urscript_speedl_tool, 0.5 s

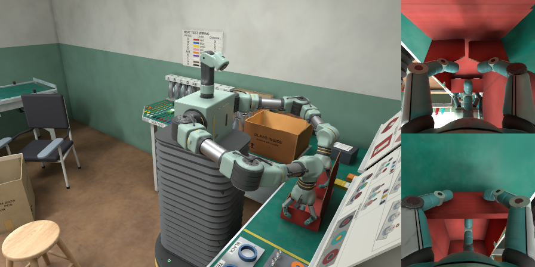R 409 762 877, 1 100 2, -44 -1 90, 66, tips 0 -40 142, 34 19 142, -38 23 142. L 527 733 1042, -23 90 -36, 97 20 -10, 37, tips 0 26 132, 23 -14 133, -23 -13 132. Base. Camera 801, 1 41 91, 100 -1 0

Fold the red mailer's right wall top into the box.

speedl(in_tool([0.001, 0.000, 0.000, 0.00, 0.00, 0.00]), a=5) # right
rq_move(137) # right
set_thumb([0.000, -0.004, 0.004]) # right
set_index([0.004, 0.002, 0.004]) # right
set_middle([0.004, -0.005, 0.003]) # right
speedl(in_tool([-0.001, -0.001, 0.000, 0.00, 0.00, 0.00]), a=5) # left
rq_move(169) # left
set_thumb([0.000, 0.003, 0.001]) # left
set_index([0.002, 0.000, 0.000]) # left
set_middle([0.000, 0.000, 0.000]) # left
set_base([0.000, 0.000, 0.000])
